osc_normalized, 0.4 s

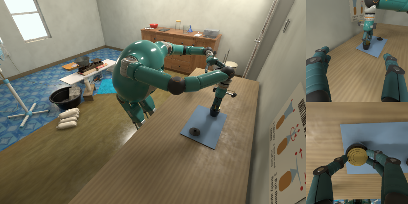R 601 -30 77, 0 0 -100, 0 -100 0, 41, tips 0 -30 145, 12 29 146, -12 28 146. L 510 234 197, 54 -79 -29, -83 -55 -7, 126, tips 0 75 145, 12 -74 147, -12 -74 147. Camera 644 -859 670, -42 67 -61, 85 53 0

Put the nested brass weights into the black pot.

[0.002, 0.000, -0.005, 0.000, 0.000, 0.000, 0.27, 0.000, -0.140, 0.037, 0.000, 0.115, 0.026, 0.000, 0.111, 0.025, 0.000, 0.000, 0.000, 0.000, 0.000, 0.000, -1.00, 0.000, 0.000, 0.000, 0.000, 0.000, 0.000, 0.000, 0.000, 0.000]
